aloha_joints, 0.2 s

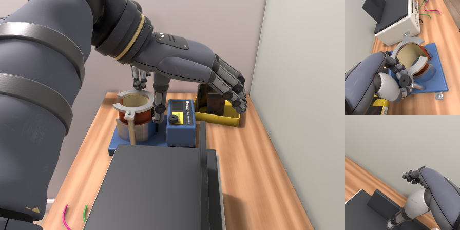R joints 93 25 -63 106 -127 95 -112, 568 -32 316, 22 14 -97, 97 5 23, 96, tips 15 -12 123, 21 106 124, 4 106 125, -13 107 122, -28 104 102. L joints 85 84 -79 97 123 -78 -62, 446 395 154, 0 -1 -100, -28 96 -1, 24, tips 17 -26 125, 23 -66 125, 6 -64 125, -10 -41 57, -22 -41 52. Torso joints 614. Base. Camera 515 -369 517, 5 84 -54, 100 -5 0
[1.490, 1.459, -1.378, 1.688, 2.146, -1.365, -1.089, 0.25, 0.017, -0.026, 0.125, 0.023, -0.066, 0.125, 0.006, -0.064, 0.125, -0.010, -0.041, 0.057, -0.022, -0.041, 0.052, 1.615, 0.443, -1.094, 1.847, -2.215, 1.655, -1.950, 1.00, 0.015, -0.012, 0.123, 0.021, 0.106, 0.124, 0.004, 0.106, 0.125, -0.013, 0.107, 0.122, -0.028, 0.104, 0.102, 0.614, 0.000, 0.000, 0.000]

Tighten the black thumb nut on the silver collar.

[1.563, 1.436, -1.464, 1.669, 2.148, -1.347, -1.084, 0.28, 0.016, -0.025, 0.125, 0.023, -0.069, 0.125, 0.006, -0.067, 0.125, -0.010, -0.042, 0.057, -0.022, -0.041, 0.052, 1.610, 0.444, -1.093, 1.849, -2.219, 1.653, -1.951, 1.00, 0.015, -0.012, 0.123, 0.021, 0.106, 0.124, 0.004, 0.106, 0.125, -0.013, 0.107, 0.122, -0.028, 0.104, 0.102, 0.616, 0.000, 0.000, 0.000]
